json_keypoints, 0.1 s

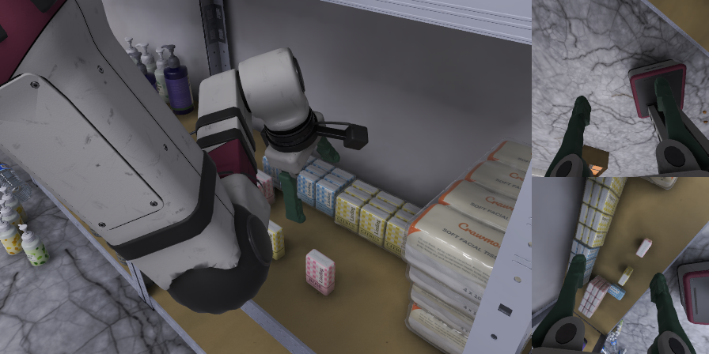R 380 -420 214, 28 -23 -93, -79 50 -36, 100. L 372 212 226, 0 0 -100, 0 -100 0, 100. Camera -157 -387 634, 80 5 -60, 2 -100 -6
{"right": {"points": [347.0, -392.7, 325.7, 427.2, -450.4, 235.0, 332.8, -389.8, 192.4]}, "left": {"points": [372.0, 211.6, 346.3, 372.0, 151.7, 226.2, 372.0, 271.7, 226.3]}}

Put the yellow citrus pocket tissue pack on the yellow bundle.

{"right": {"points": [354.3, -373.5, 325.6, 447.3, -423.3, 242.7, 342.2, -393.1, 193.4]}, "left": {"points": [371.9, 211.9, 346.3, 371.9, 151.9, 226.3, 371.9, 271.9, 226.3]}}
